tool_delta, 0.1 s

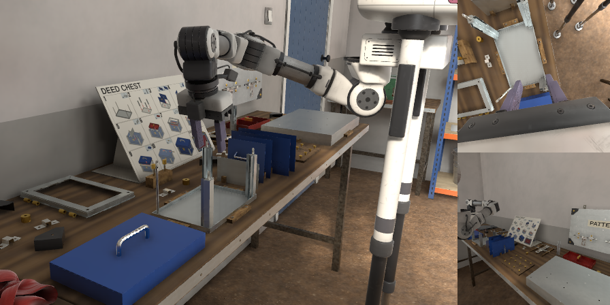R -35 254 929, 12 97 21, 86 1 -51, 48. Base. Camera 445, 1 28 96, 100 -2 0

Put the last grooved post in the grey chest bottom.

R560471505498498507500
